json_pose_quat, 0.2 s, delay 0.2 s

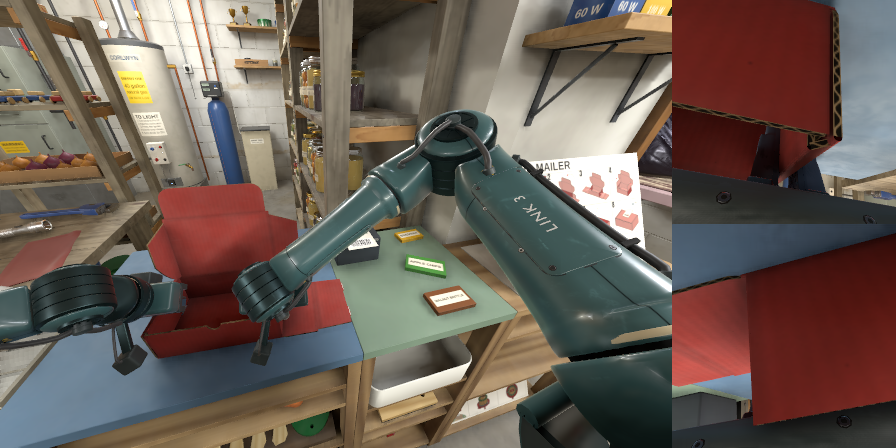R 467 -32 20, 62 -10 -78, 16 99 1, 2. L 512 173 34, 60 -10 -79, 16 99 0, 9. Base. Camera 113 -31 406, 81 -29 -51, -34 -94 0
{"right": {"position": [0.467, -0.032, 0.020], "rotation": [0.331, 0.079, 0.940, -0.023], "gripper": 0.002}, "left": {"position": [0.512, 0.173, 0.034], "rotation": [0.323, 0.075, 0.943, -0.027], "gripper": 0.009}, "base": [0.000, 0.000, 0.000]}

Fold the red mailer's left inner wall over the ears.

{"right": {"position": [0.469, -0.033, 0.011], "rotation": [0.339, 0.082, 0.937, -0.025], "gripper": 0.000}, "left": {"position": [0.513, 0.173, 0.036], "rotation": [0.323, 0.077, 0.943, -0.029], "gripper": 0.000}, "base": [0.000, 0.000, -0.001]}
